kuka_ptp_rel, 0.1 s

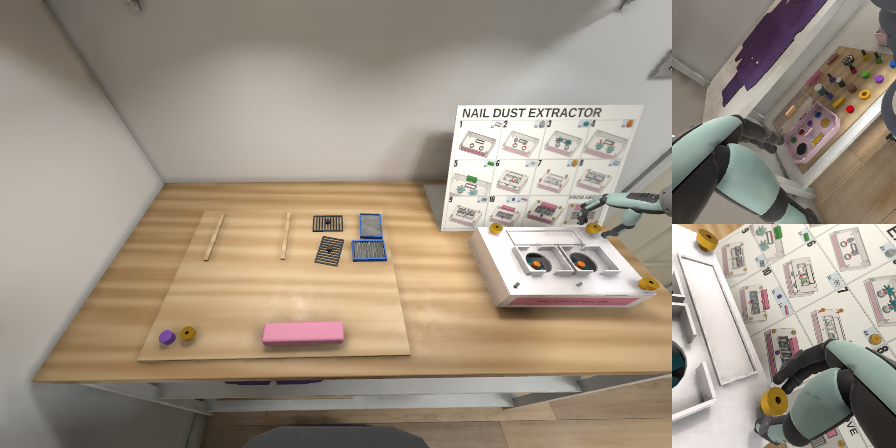R joints 50 81 -40 49 141 -74 -38, 544 -585 883, 0 0 -100, 88 48 0, 33, tips 13 16 104, 20 62 105, 5 62 105. L joints -37 25 -17 81 39 9 -22, 70 331 469, 0 0 -100, -100 0 0, 81, tips 13 10 103, 18 -89 104, 3 -89 105. Torso joints 195. Base. Head 0 38. Camera 173 -1 1313, 66 0 -75, 0 -100 0

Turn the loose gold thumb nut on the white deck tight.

R: PTP_REL {A1 -0.03, A2 0.04, A3 0.00, A4 0.08, A5 0.00, A6 0.04, A7 0.02}
R: GRIP(32.6)
R: SET_thumb({thumb_x 0.0, thumb_y 1.4, thumb_z 0.0})
R: SET_index({index_x -0.6, index_y -1.0, index_z -0.4})
R: SET_middle({middle_x 0.0, middle_y -1.6, middle_z 0.0})
